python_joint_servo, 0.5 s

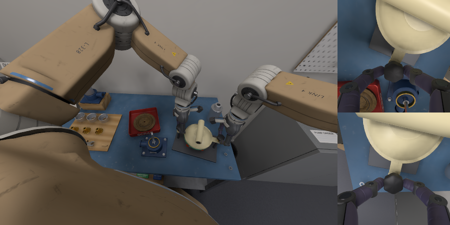R joints 97 -12 -110 57 -74 16 136, 429 -27 125, 0 1 -100, 91 42 0, 27, tips 0 -23 145, 0 21 146. L joints 111 12 -127 104 -55 11 -140, 378 162 123, 1 0 -100, -75 -66 -1, 27, tips 0 22 145, 0 -22 146. Torso joints 500. Base. Head 32 50. Camera 88 43 605, 54 34 -77, 53 -85 0
right.servo_j([1.694, -0.218, -1.925, 0.998, -1.294, 0.285, 2.380])
right.gripper.move(0.027)
right.move_thumb(0.000, -0.023, 0.145)
right.move_index(0.000, 0.021, 0.146)
left.servo_j([1.942, 0.208, -2.211, 1.810, -0.955, 0.193, -2.441])
left.gripper.move(0.027)
left.move_thumb(0.000, 0.022, 0.145)
left.move_index(0.000, -0.022, 0.146)
torso.move(0.500)
base.move(0.000, 0.000, 0.000)
head.move(0.559, 0.870)

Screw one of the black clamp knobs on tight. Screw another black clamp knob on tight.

right.servo_j([1.696, -0.227, -1.930, 0.985, -1.298, 0.290, 2.379])
right.gripper.move(0.036)
right.move_thumb(0.000, -0.026, 0.145)
right.move_index(0.000, 0.027, 0.146)
left.servo_j([1.944, 0.212, -2.211, 1.811, -0.954, 0.196, -2.448])
left.gripper.move(0.035)
left.move_thumb(0.000, 0.026, 0.145)
left.move_index(0.000, -0.025, 0.146)
